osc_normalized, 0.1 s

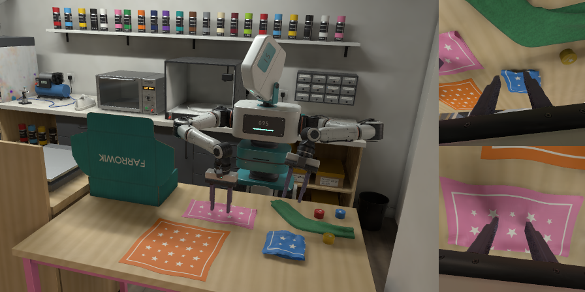R 521 -103 27, 0 0 -100, -1 -100 0, 58. L 529 185 132, 45 -16 -88, 11 99 -12, 50. Base. Camera 1812 224 747, -92 -24 -32, -27 96 4

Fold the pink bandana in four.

[0.000, 0.000, -0.022, 0.000, 0.000, 0.000, 0.09, 0.000, 0.000, 0.000, 0.000, 0.000, 0.000, 0.22, 0.000, 0.000, 0.000]
